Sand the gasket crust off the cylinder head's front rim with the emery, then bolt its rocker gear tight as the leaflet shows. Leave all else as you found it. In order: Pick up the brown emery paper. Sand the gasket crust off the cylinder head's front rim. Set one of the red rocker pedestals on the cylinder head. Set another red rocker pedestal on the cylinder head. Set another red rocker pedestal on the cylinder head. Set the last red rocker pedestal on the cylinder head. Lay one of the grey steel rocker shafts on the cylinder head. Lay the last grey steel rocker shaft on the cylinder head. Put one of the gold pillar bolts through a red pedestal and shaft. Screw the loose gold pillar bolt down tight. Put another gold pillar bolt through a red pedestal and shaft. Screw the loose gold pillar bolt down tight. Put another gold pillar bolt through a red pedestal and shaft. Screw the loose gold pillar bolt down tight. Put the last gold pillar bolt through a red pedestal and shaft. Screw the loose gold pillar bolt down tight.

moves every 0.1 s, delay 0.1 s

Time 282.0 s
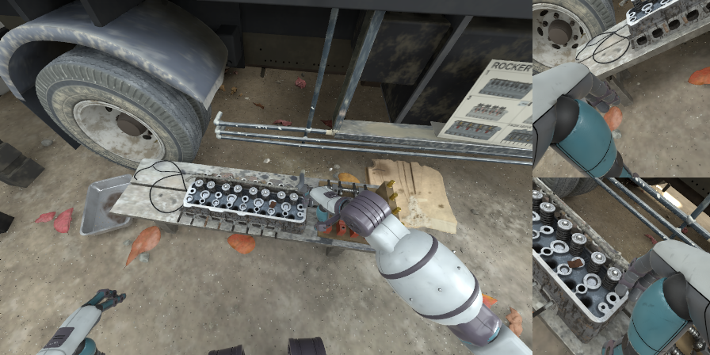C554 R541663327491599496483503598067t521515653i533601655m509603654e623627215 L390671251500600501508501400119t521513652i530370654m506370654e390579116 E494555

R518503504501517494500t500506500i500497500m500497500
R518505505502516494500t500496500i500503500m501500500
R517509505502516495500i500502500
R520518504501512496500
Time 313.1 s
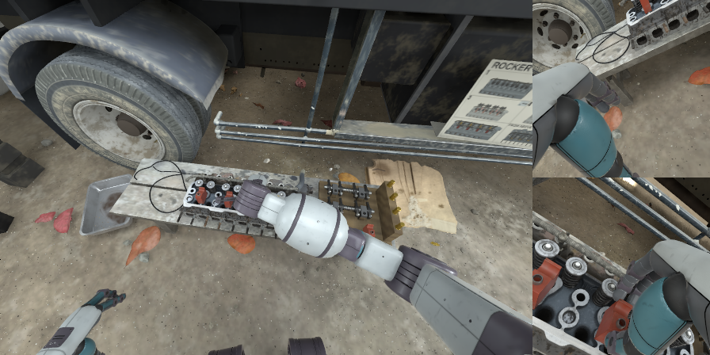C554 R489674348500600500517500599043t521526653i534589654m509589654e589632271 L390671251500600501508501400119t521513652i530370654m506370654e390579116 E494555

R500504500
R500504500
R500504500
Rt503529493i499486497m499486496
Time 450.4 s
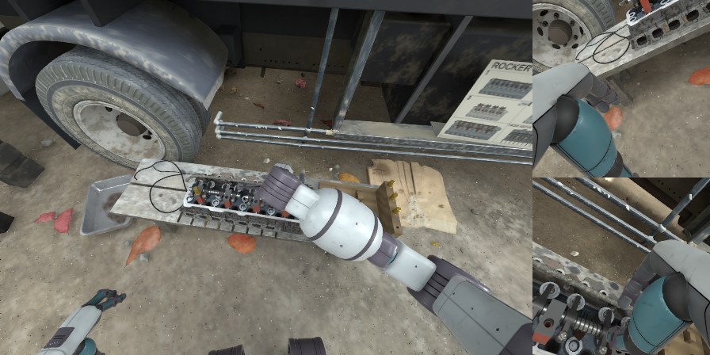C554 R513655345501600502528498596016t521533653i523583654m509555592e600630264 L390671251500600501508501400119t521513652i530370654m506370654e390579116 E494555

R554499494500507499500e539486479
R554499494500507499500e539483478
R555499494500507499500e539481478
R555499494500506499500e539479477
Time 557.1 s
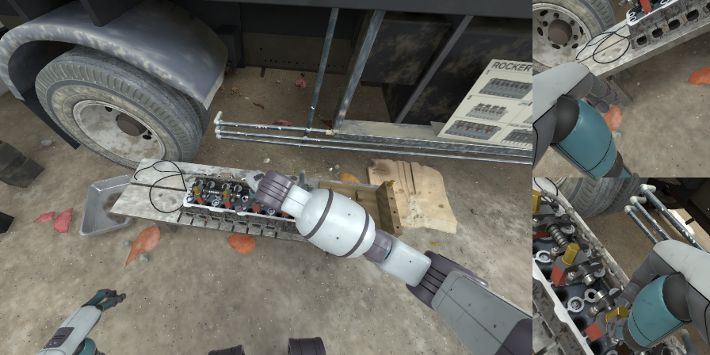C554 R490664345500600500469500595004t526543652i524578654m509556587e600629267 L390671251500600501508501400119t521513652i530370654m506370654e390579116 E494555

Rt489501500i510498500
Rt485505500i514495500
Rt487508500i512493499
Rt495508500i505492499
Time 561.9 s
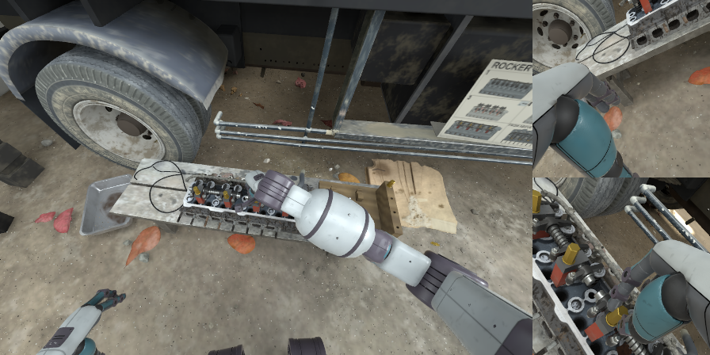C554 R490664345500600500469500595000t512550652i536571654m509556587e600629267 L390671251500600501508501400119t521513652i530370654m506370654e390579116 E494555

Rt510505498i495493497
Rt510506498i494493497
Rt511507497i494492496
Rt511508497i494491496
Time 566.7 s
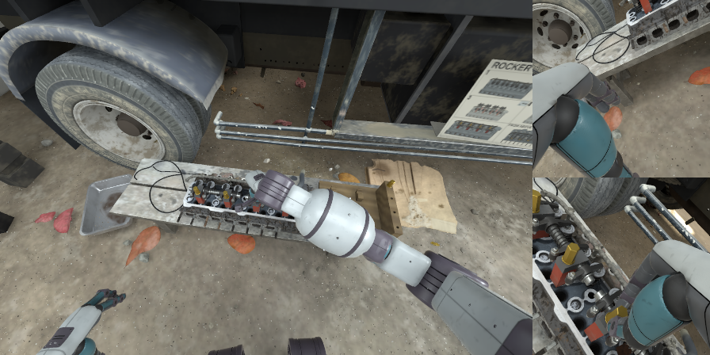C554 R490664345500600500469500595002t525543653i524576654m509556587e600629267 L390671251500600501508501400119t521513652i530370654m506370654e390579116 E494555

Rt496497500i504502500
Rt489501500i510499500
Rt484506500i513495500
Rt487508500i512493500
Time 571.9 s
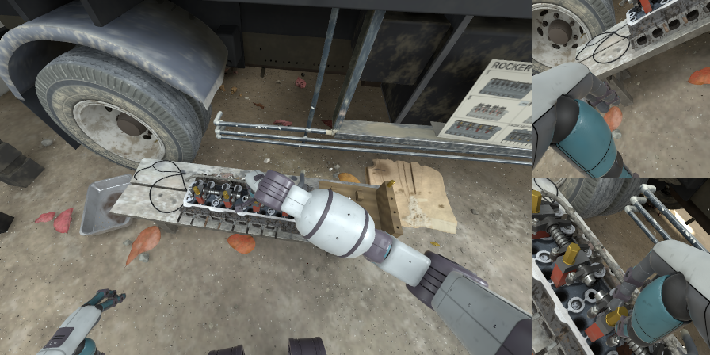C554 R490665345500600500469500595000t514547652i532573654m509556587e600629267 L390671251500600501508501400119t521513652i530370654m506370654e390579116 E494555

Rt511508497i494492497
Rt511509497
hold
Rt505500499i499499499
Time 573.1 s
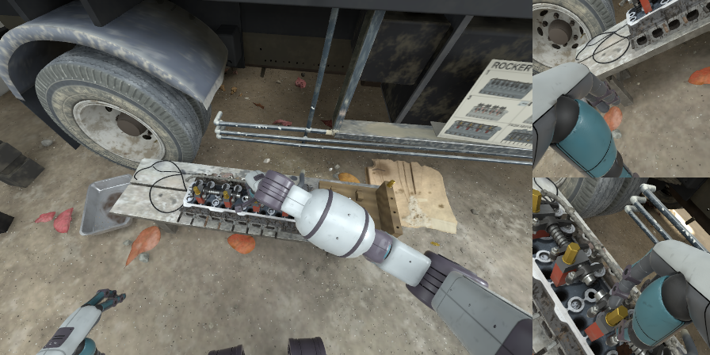C554 R490665345500600500469500595000t510545653i538574654m509556587e600629267 L390671251500600501508501400119t521513652i530370654m506370654e390579116 E494555

Rt508510499i495490498
Rt509506500i495492498
Ri496493498
Rt509505499i496494497
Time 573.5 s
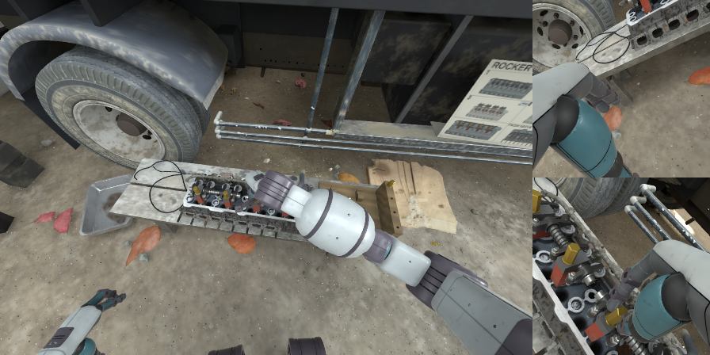C554 R490664345500600500469500595000t512550653i536570655m509556587e600629267 L390671251500600501508501400119t521513652i530370654m506370654e390579116 E494555

Rt509505498i495494497
Rt510505497i494494496
Rt511506497i494493496
Rt511507497i494492497
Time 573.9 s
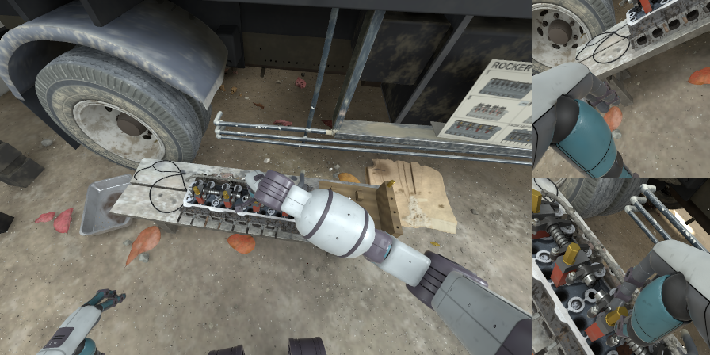C554 R490665345500600500469500595000t515547653i531574654m509556587e600629267 L390671251500600501508501400119t521513652i530370654m506370654e390579116 E494555

Rt511508497i495490497
Rt510510497i497490497
Rt505501499i498499499
Rt503498499i499501499
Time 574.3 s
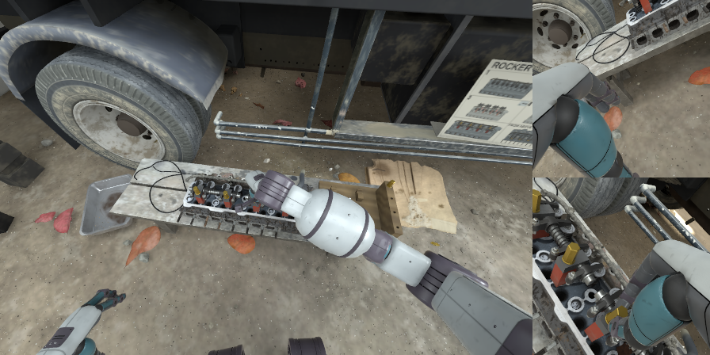C554 R490665345500600500469500595001t524544653i524576654m509556587e600629267 L390671251500600501508501400119t521513652i530370654m506370654e390579116 E494555

Rt502496499i499503499
Rt500497500i501502500
R500500500t493499500i506501500
Rt487503500i512497500
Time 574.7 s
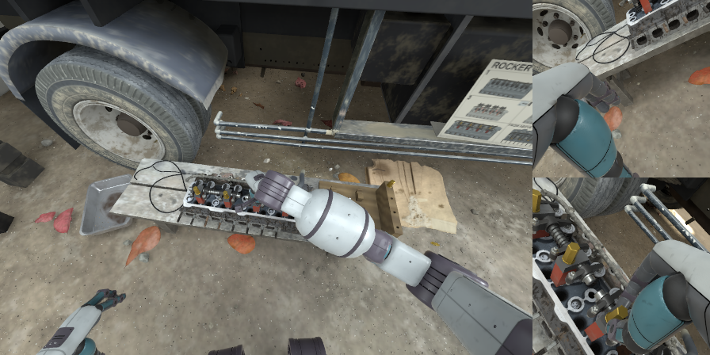C554 R490665345500600500469500595006t525541652i524579654m509556587e600629266 L390671251500600501508501400119t521513652i530370654m506370654e390579116 E494555

Rt485507500i514493500
Rt490508500i509492500
Rt498509500i502492499
Rt505510499i496491498
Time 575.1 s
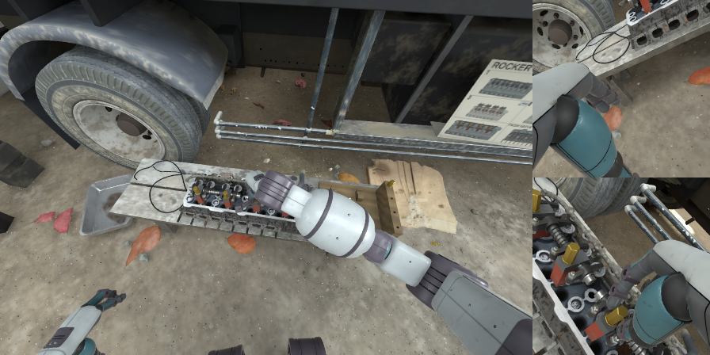C554 R490665345500600500469500595000t510547652i538572654m509556587e600629266 L390671251500600501508501400119t521513652i530370654m506370654e390579116 E494555

Rt508509498i494490497
Rt508505499i495493498
Rt509504499
Rt509505499i496494497
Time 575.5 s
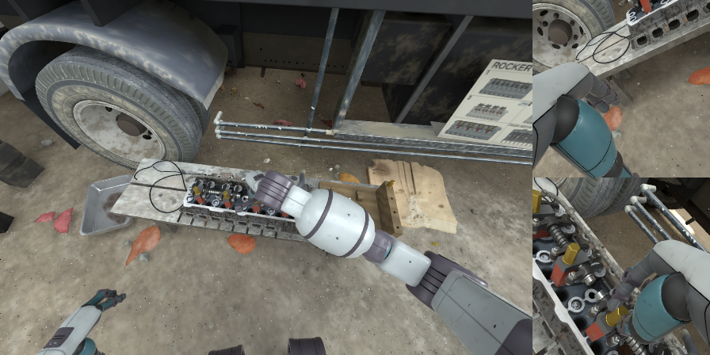C554 R490665345500600500469500595000t512550652i535571654m509556587e600629266 L390671251500600501508501400119t521513652i530370654m506370654e390579116 E494555

Rt510505498i495493497
Rt511506498i494493497
Rt511507497i494492497
Rt511508497i495491497
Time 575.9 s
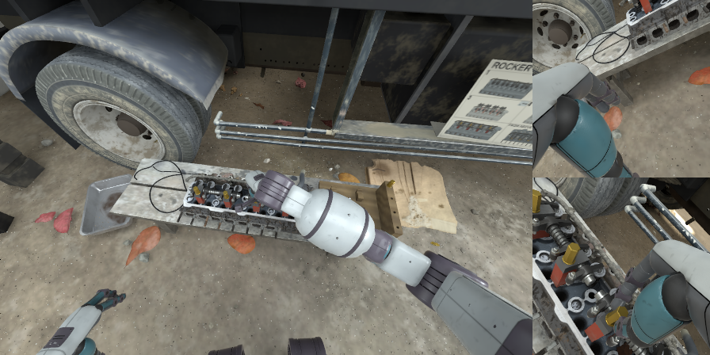C554 R490665345500600500469500595000t516546653i530574655m509556587e600629266 L390671251500600501508501400119t521513652i530370654m506370654e390579116 E494555

Rt510509497i496490497
Rt509510497
Rt505500499i499500499
Rt503497499i499503499
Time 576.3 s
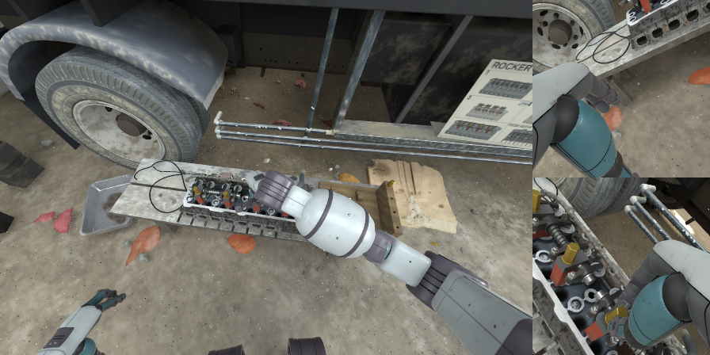C554 R490665345500600500469500595001t524544653i524576655m509556587e600629266 L390671251500600501508501400119t521513652i530370654m506370654e390579116 E494555

Rt501496499
Rt496498500i504502500
Rt489501500i510499500
Rt485506500i514495500
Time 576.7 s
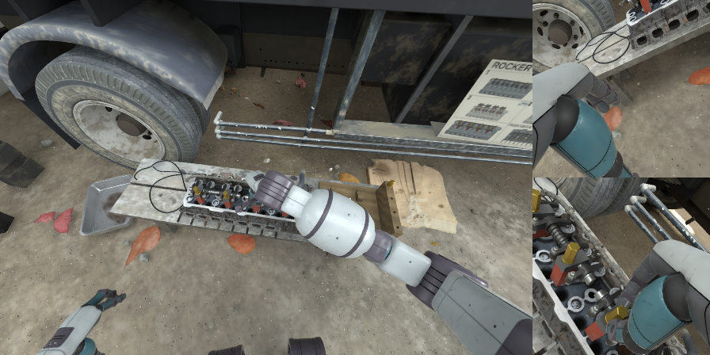C554 R490665345500600500469500595006t524541652i526579654m509556587e600629266 L390671251500600501508501400119t521513652i530370654m506370654e390579116 E494555

Rt487507500i512493500
Rt495508500i505492499
Rt503509499i498491498
Rt507510498i494490497
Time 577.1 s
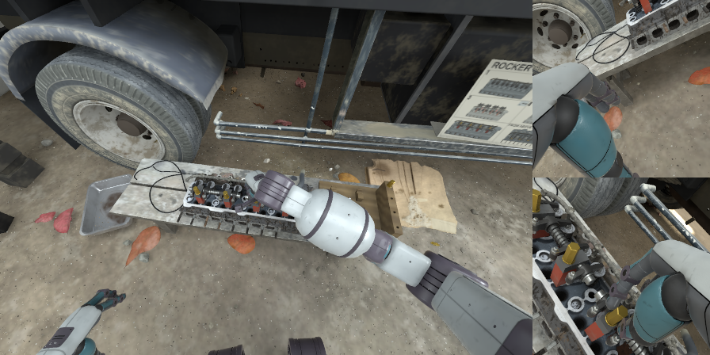C554 R490665345500600500469500595000t510548652i539571654m509556587e600629266 L390671251500600501508501400119t521513652i530370654m506370654e390579116 E494555

Rt509506499i495493498
hold
Rt509505499i496494498
Rt509505498i495493497
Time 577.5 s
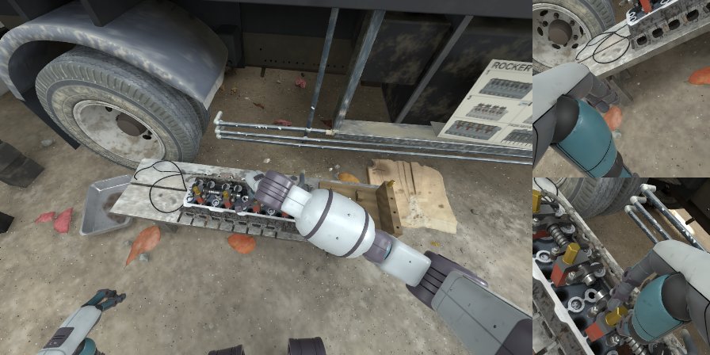C554 R490665345500600500469500595000t513549652i535571654m509556587e600629267 L390671251500600501508501400119t521513652i530370654m506370654e390579116 E494555

Rt510505498i494493497
Rt511506497i494493496
Rt511508497i494492496
Rt511509497i495491497
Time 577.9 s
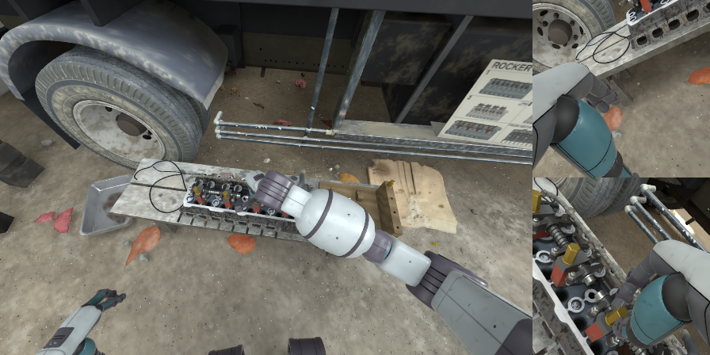C554 R490665345500600500469500595000t517545652i529574654m509556587e600629266 L390671251500600501508501400119t521513652i530370654m506370654e390579116 E494555

hold
Rt505500500i498499500
Rt503498499i499502499
Rt503496499i500503499
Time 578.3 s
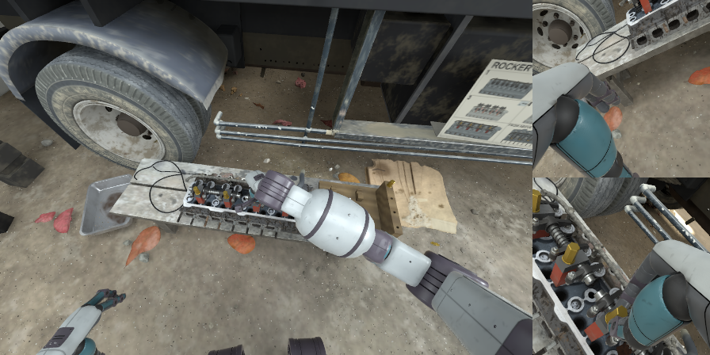C554 R490665345500600500469500595002t524543653i524576655m509556587e600629266 L390671251500600501508501400119t521513652i530370654m506370654e390579116 E494555

Rt499497499i502502499
Rt492499500i508500500
Rt485504500i512496500
Rt485508500i513493500
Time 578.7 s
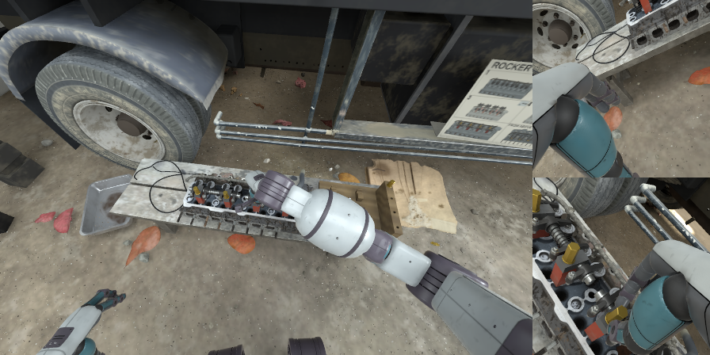C554 R490665345500600500469500595006t521541652i528578654m509556587e600629266 L390671251500600501508501400119t521513652i530370654m506370654e390579116 E494555

Rt491508500i507492500
Rt500509500i501492499
Rt507509499i496491498
R500501500t509509498i495490497
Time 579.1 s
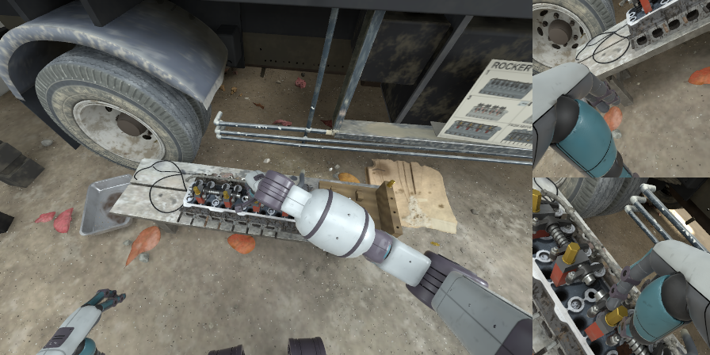C554 R490665345500600500469500595000t510550652i538570654m509556587e600629266 L390671251500600501508501400119t521513652i530370654m506370654e390579116 E494555

Rt508505499i495493498
Rt508504499
Rt509504499i495494498
Rt511505498i495494497
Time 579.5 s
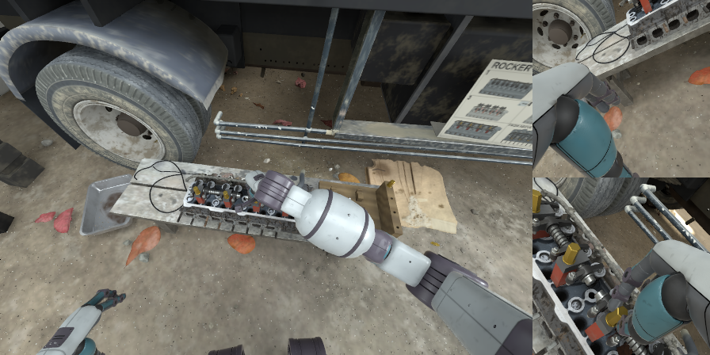C554 R490665345500600500469500595000t512549652i535571654m509556587e600629267 L390671251500600501508501400119t521513652i530370654m506370654e390579116 E494555

Rt511506498i494493497
Rt512507497i494492496
Rt511508497i494491496
Rt511509497
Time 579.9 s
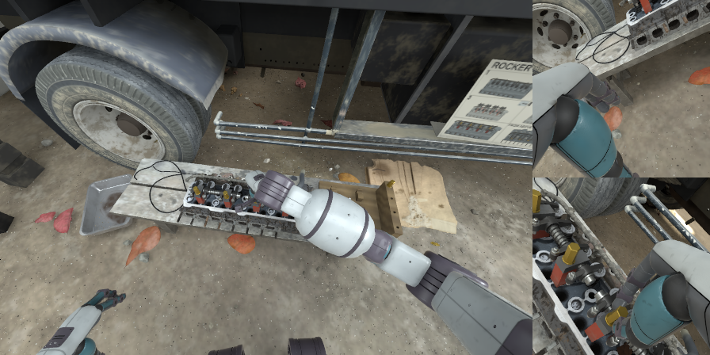C554 R490665345500600500469500595000t518545653i528575655m509556587e600629266 L390671251500600501508501400119t521513652i530370654m506370654e390579116 E494555

Ri499490497
Rt504499500i499500500
Rt502496499i499503500
Rt500496499i500503499
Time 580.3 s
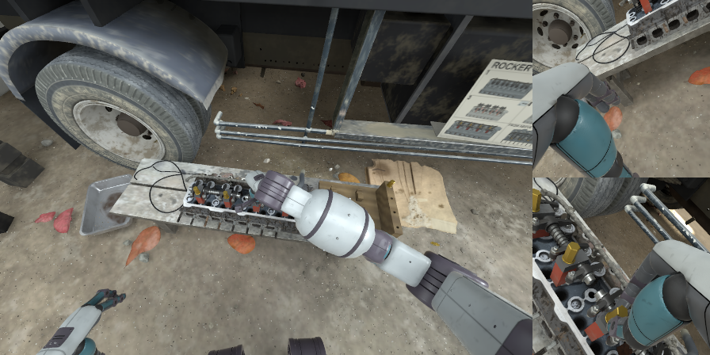C554 R490665345500600500469500595003t525543653i524576655m509556587e600629266 L390671251500600501508501400119t521513652i530370654m506370654e390579116 E494555

Rt494498499i505502499
Rt488502500i511498500
Rt485506500i514494500
Rt489508500i511492500
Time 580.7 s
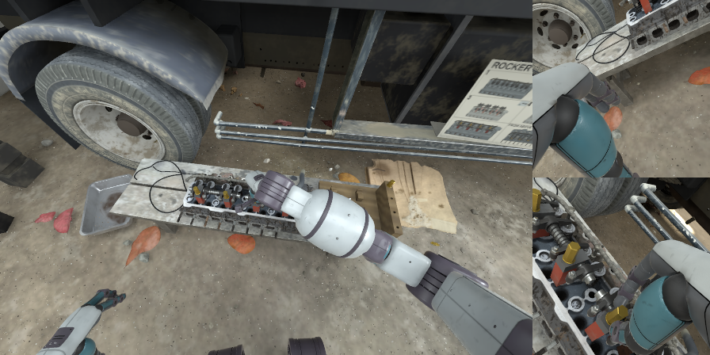C554 R490665345500600500469500595005t517541652i531578654m509556587e600629266 L390671251500600501508501400119t521513652i530370654m506370654e390579116 E494555

Rt496509500i503492499
Rt504510499i497491498
Rt508510499i494490498
Rt508505499i495493498
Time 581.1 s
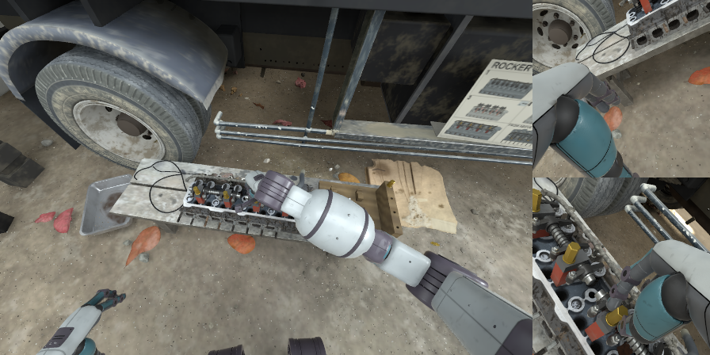C554 R490665345500600500469500595000t511551652i537570654m509556587e600629266 L390671251500600501508501400119t521513652i530370654m506370654e390579116 E494555

Rt509505499
Rt509505499i496494497
Rt510505498i495494497
Rt511506498i495493497
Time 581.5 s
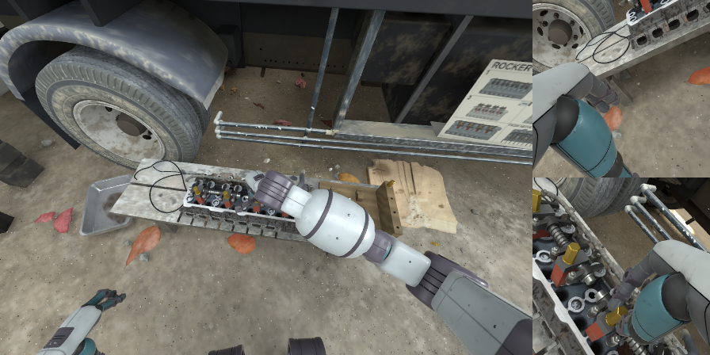C554 R490665345500600500469500595000t513549653i534572654m509556587e600629266 L390671251500600501508501400119t521513652i530370654m506370654e390579116 E494555

Rt511506497i494492497
Rt511508497i494491497
Rt511509497
hold
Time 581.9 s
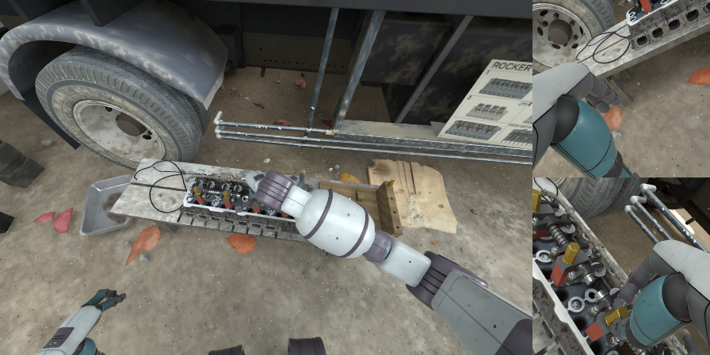C554 R490665345500600500469500595001t519545653i526575655m509556587e600629266 L390671251500600501508501400119t521513652i530370654m506370654e390579116 E494555

Rt505500499i498499499
Rt503497499i499502499
Rt502496499i499503499
Rt497497499i503502499
